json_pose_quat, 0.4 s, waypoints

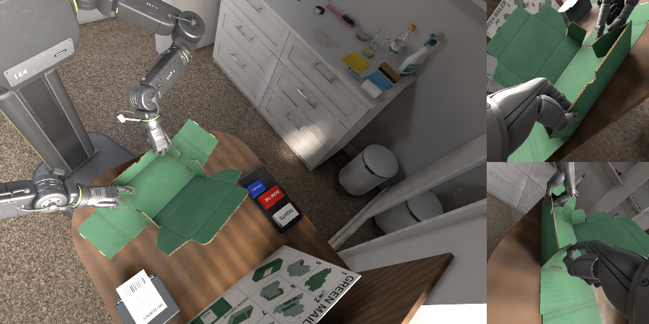R 452 -136 39, 5 9 -99, 58 81 10, 0, tips 28 65 79, 24 91 103, 5 34 53, -8 32 50, -19 31 46. L 439 67 49, -10 3 -99, -93 34 10, 0, tips 16 -27 104, 17 -37 104, 4 -35 100, -10 -38 103, -24 -40 92. Base. Camera 797 -266 888, -11 51 -86, 82 54 22
{"right": {"position": [0.452, -0.136, 0.039], "rotation": [0.012, 0.305, 0.951, 0.050], "gripper": 0.000, "thumb": [0.028, 0.065, 0.079], "index": [0.024, 0.091, 0.103], "middle": [0.005, 0.034, 0.053], "ring": [-0.008, 0.032, 0.050], "little": [-0.019, 0.031, 0.046]}, "left": {"position": [0.439, 0.067, 0.049], "rotation": [0.031, 0.572, -0.819, -0.041], "gripper": 0.000, "thumb": [0.016, -0.027, 0.104], "index": [0.017, -0.037, 0.104], "middle": [0.004, -0.035, 0.100], "ring": [-0.010, -0.038, 0.103], "little": [-0.024, -0.040, 0.092]}, "base": [0.000, 0.000, 0.000]}

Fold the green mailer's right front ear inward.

{"right": {"position": [0.455, -0.172, 0.071], "rotation": [0.014, 0.367, 0.929, 0.048], "thumb": [0.028, 0.066, 0.080], "index": [0.024, 0.092, 0.102]}, "left": {"position": [0.439, 0.068, 0.041], "rotation": [0.031, 0.571, -0.819, -0.042], "thumb": [0.017, -0.058, 0.088], "index": [0.015, -0.023, 0.096], "middle": [0.004, -0.035, 0.101], "little": [-0.023, -0.040, 0.092]}}
